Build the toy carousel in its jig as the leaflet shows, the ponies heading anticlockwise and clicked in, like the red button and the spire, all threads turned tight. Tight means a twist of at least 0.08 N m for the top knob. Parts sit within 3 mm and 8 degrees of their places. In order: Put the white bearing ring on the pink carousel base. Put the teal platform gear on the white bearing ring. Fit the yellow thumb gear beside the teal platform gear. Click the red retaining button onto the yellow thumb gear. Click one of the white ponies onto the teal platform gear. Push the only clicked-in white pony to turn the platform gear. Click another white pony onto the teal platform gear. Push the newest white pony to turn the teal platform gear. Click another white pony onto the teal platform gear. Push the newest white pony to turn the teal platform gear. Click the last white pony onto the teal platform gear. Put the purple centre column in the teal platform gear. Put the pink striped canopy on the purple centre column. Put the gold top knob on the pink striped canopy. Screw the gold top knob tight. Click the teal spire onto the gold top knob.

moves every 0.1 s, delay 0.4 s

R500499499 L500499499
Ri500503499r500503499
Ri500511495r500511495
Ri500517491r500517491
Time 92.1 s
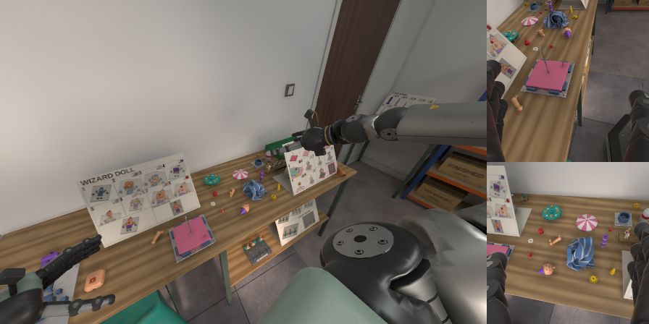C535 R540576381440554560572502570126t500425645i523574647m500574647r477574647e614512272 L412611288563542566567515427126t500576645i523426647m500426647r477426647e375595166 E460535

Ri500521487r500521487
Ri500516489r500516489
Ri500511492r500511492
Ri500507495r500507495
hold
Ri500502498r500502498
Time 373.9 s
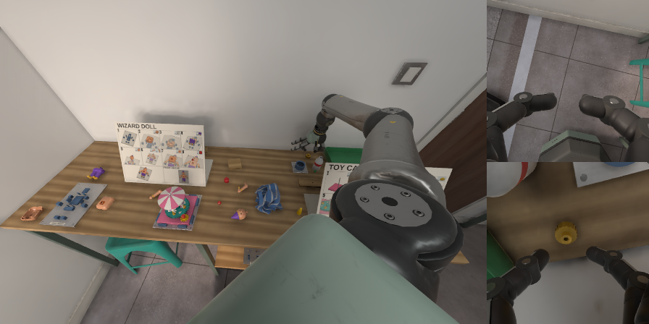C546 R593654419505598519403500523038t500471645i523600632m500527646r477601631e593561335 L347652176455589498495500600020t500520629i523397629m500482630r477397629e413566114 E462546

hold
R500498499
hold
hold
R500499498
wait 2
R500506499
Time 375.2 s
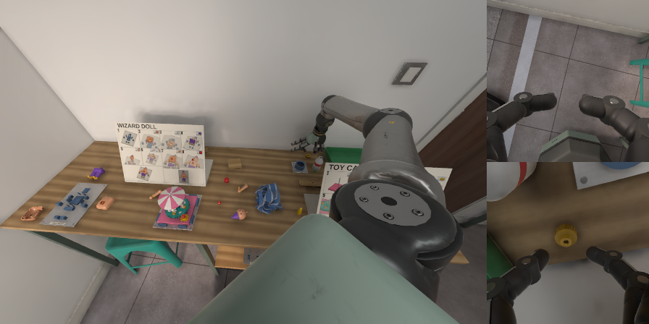C546 R593657419505598519403500523038t500471645i523600632m500527646r477601631e592562336 L347652176455589498495500600020t500520629i523397629m500482630r477397629e413566114 E462546

R500504499
hold
hold
Rt500501500i500503497m500499500r500502498
Rt500505500m500496500
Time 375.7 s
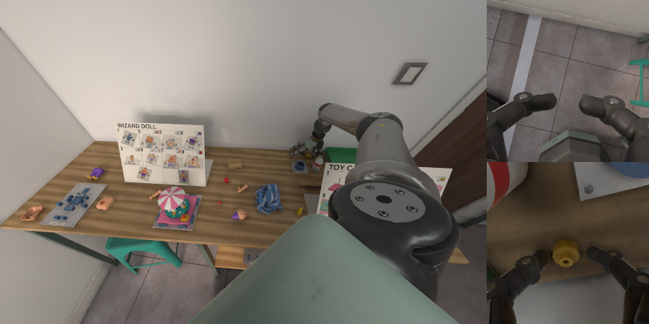C546 R593664419505598519403500523038t500471645i523600632m500527646r477601631e590565337 L347652176455589498495500600020t500520629i523397629m500482630r477397629e413566114 E462546

hold
Rt500505500i500503497m500496500
Rt500505500m500496500
Rt500505500m500496500
Rt500505500m500496500
Rt500501500m500499500
Rt500504498i500503497m500492497r500502499
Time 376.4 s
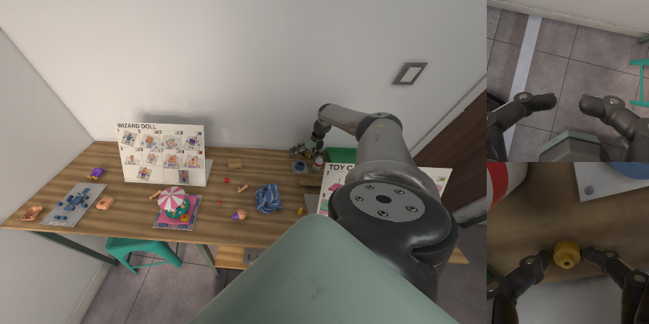C546 R593664419505598519403500523028t500477645i523599632m500522646r477600632e590565337 L347652176455589497495500600020t500520629i523397629m500482630r477397629e413566114 E462546

Rt500509496i500499500m500485494r500498501
Rt500512495i500496503m500481492r500495504
Ri500495504m500482494r500494505
Ri500496503m500482494r500494505
Rr500493505
Ri500498501r500493505
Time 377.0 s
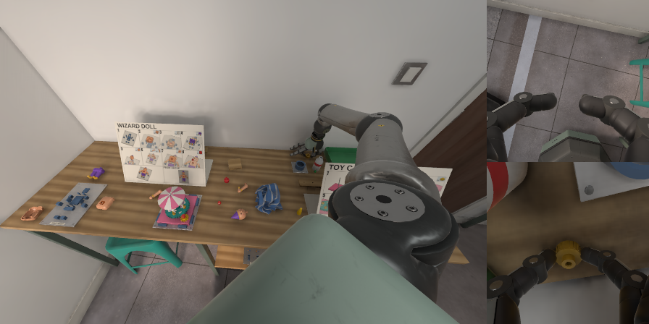C546 R593664419505598519403500523022t500480644i523596635m500520646r477599632e590565337 L347652176455589497495500600020t500520629i523397629m500482630r477397629e413566114 E462546

R500497499
R500490499i500498501m500482493r500495503
R500481499i500496502r500498501
R501474498i500495503r500499501
R500468498501500500500i500495503r500498501
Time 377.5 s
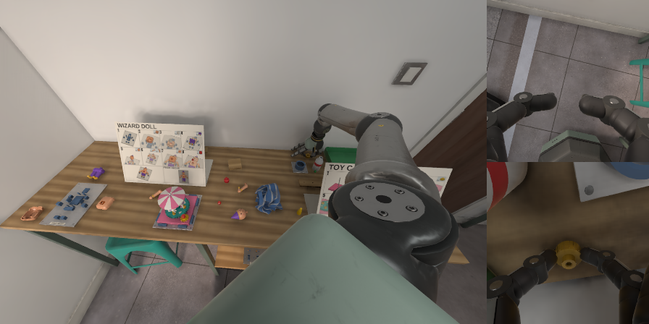C546 R593664419505598519403500523022t500480644i523589640m500519646r477590639e590565337 L347652176455589498495500600020t500520629i523397629m500482630r477397629e413566114 E462546

R498462498503499500500
R494457496503498499500i500497501r500499500
R483462488502493499500r500499500
R472468481502488499500i500498501r500498501
R464478476502485498500i500497501r500496502
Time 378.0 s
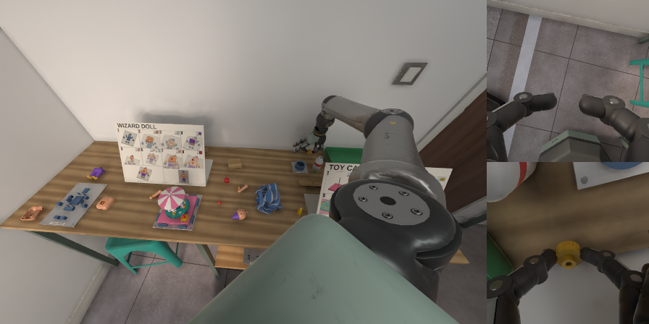C546 R593651419505598520403500523022t500480644i523584643m500519646r477586642e596559333 L347652176455589497495500600020t500520629i523397629m500482630r477397629e413566114 E462546

R459486474501483498500
R456490472500482499500
R457490472501482499500i500499501r500498501
R457490471501482499500
R457490471501482499500
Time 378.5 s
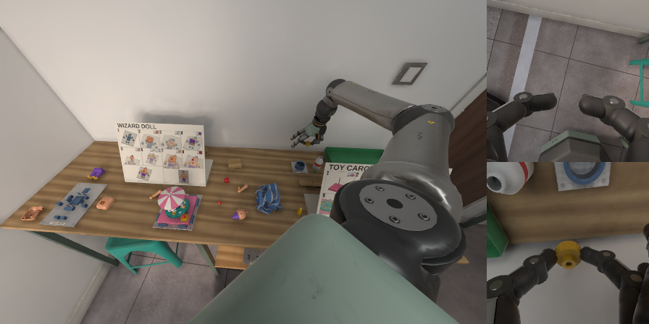C546 R579635410503597526400502503022t500480644i523580644m500519646r477582643e605554325 L347652176455589497495500600020t500520629i523397629m500482630r477397629e413566114 E462546

R457490472501482498500
R456491472501482498500
R455491473502482498500
R457491473501482498500
R457491473501482498500
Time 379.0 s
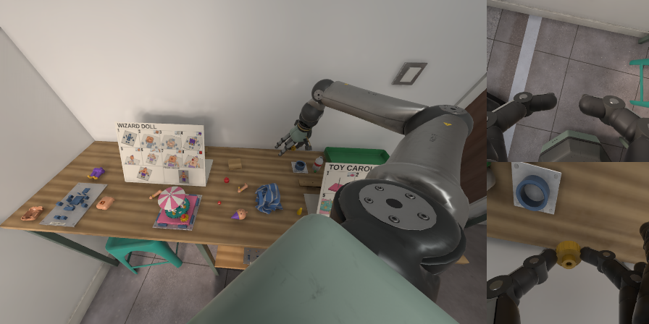C546 R555629395497596528405506469022t500480644i523578645m500519646r477580644e607553323 L347652176455589498495500600020t500520629i523397629m500482630r477397629e413566114 E462546

R457492474501482497500e482499517 Le500501500
R457494476500483497500e478496520
R456493477499482497500e474491522 Le500500500
R456496475499482497500e470487521
R457495477499483497500e467484521
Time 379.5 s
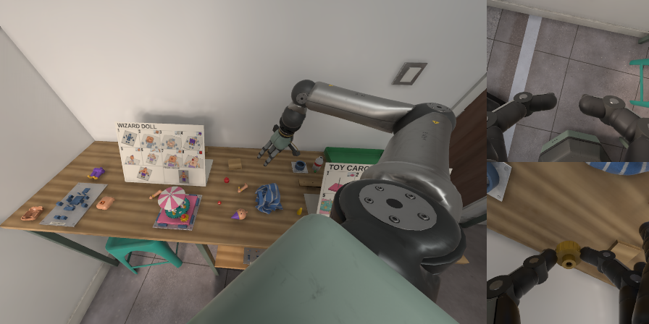C546 R531625380492595529421512439022t500480644i523578646m500519646r477580645e601554330 L347652176455589497495500600020t500520629i523397629m500482630r477397629e413566114 E462546

R457496478498483497500e465478520
R456497478498482498500e461473517
R456497479497482498500e459472515
R458498480497483497500e456473513
R458499481497483498500e456477510
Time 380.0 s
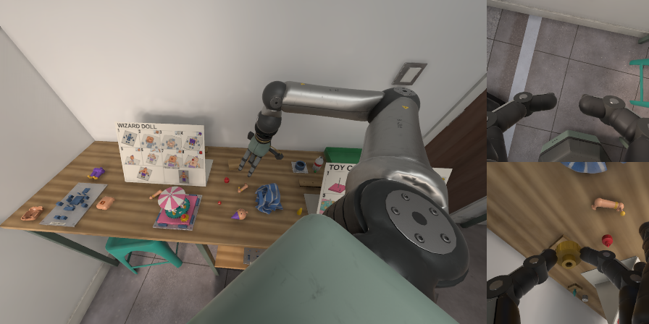C546 R507622367489596525446516417022t500480644i523578646m500519646r477580645e584546341 L347652176455589498495500600020t500520629i523397629m500482630r477397629e413566114 E462546

R458500482496483498500e457486508
R459500482496483498500e458492507
R458500482496482499500e458495505
R459500482496483500500e461497503
R459500483496483500500e460498501
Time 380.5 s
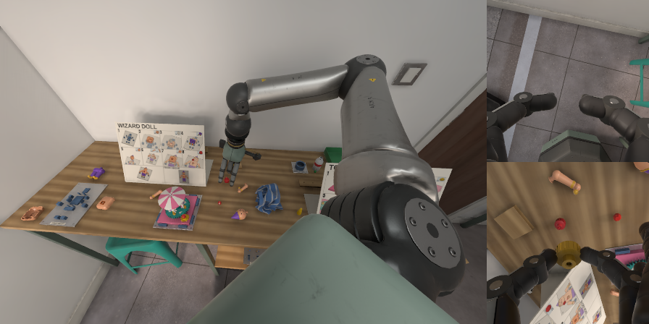C546 R483622357487598517477513404022t500480644i523578646m500519646r477580645e560533348 L347652176455589497495500600020t500520629i523397629m500482630r477397629e414567114 E462546

R459500482497483500500e459498499
R458500482497483501500e460499497
R459500483496483501500
R459500483496483501500
R459500483497483502500
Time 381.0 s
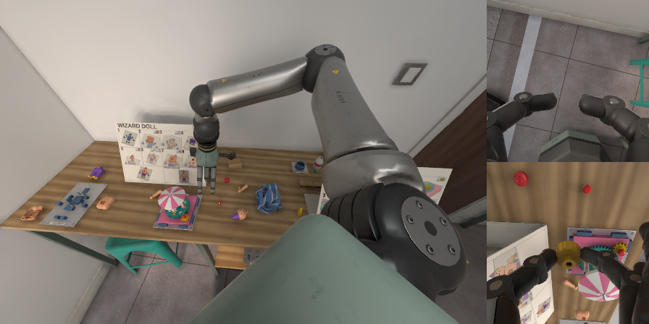C546 R459622347486599505510506401022t500480644i523578646m500519646r477580645e537531349 L347652176455589498495500600020t500520629i523397629m500482630r477397629e414566114 E462546

R460500483497483502500
R462500483497484502500
R466500485497486502500
R477506490498490502500
R490511495499495502500
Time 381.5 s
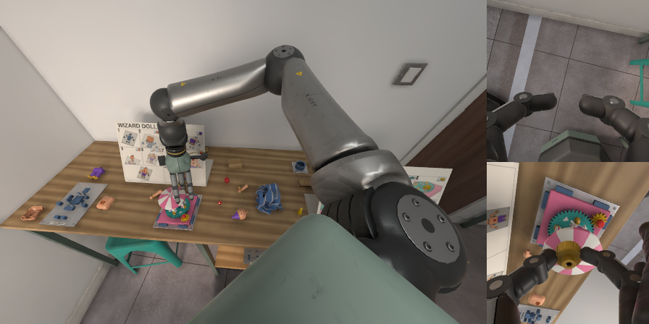C546 R436623337486599494542501409022t500480644i523578646m500519646r477580645e516532345 L347652176455589498495500600020t500520629i523397629m500482630r477397629e414566114 E462546

R498508499
hold
hold
hold
R501500499
